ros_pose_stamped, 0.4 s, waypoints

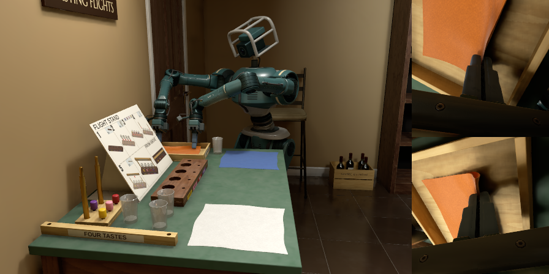R 608 -157 32, 34 24 -91, -76 -50 -42, 2. L 503 -5 31, 34 23 -91, -75 -53 -41, 2. Base. Camera 1610 1186 488, -68 -69 -25, -70 71 -3
right_pose: {position: {x: 0.6080, y: -0.1569, z: 0.0320}, orientation: {x: -0.861, y: 0.461, z: -0.096, w: 0.190}}
right_gripper: {position: 0.0018}
left_pose: {position: {x: 0.5034, y: -0.0054, z: 0.0314}, orientation: {x: -0.868, y: 0.450, z: -0.099, w: 0.184}}
left_gripper: {position: 0.0018}
base: {forward: 0.0000, left: 0.0000, turn_left: 0.000}

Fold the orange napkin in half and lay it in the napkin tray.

right_pose: {position: {x: 0.6088, y: -0.1565, z: 0.0317}, orientation: {x: -0.861, y: 0.460, z: -0.099, w: 0.191}}
right_gripper: {position: 0.0168}
left_pose: {position: {x: 0.5034, y: -0.0055, z: 0.0315}, orientation: {x: -0.867, y: 0.451, z: -0.098, w: 0.188}}
left_gripper: {position: 0.0168}
base: {forward: -0.0001, left: 0.0002, turn_left: 0.000}
